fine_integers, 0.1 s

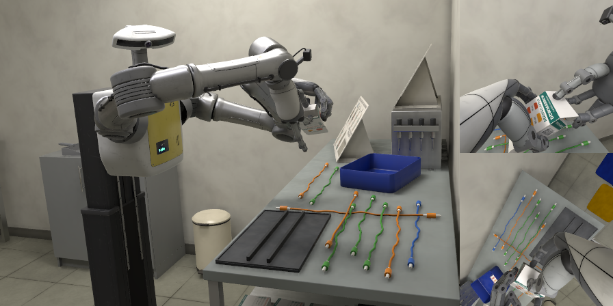R 624 -99 376, 10 94 -31, 13 -33 -94, 63, tips 15 28 134, 25 64 135, 5 150 123, -11 65 131. L 620 -38 352, 20 -47 -86, -98 -9 -18, 63, tips 12 -10 134, 26 -89 136, 8 -89 135, -11 -46 60. Base. Camera 945 -1412 563, -38 90 -21, 92 37 -7
62422,-9922,37639,-18936,-528,-1807,6273,1489,2810,13394,2500,6430,13507,541,14976,12336,-1115,6472,13145,61998,-3816,35229,20554,-19680,7186,6264,1196,-1004,13379,2647,-8876,13556,775,-8901,13496,-1091,-4625,6010,0,0,0

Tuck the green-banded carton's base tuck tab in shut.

62395,-9699,37185,-19097,-522,-1864,6193,1509,2834,13392,2551,6437,13570,541,14968,12324,-1115,6464,13142,61993,-3799,35253,20548,-19682,7188,4771,396,-2808,13178,2592,-8108,13462,736,-8021,13337,-1089,-4598,5985,-5,2,-3
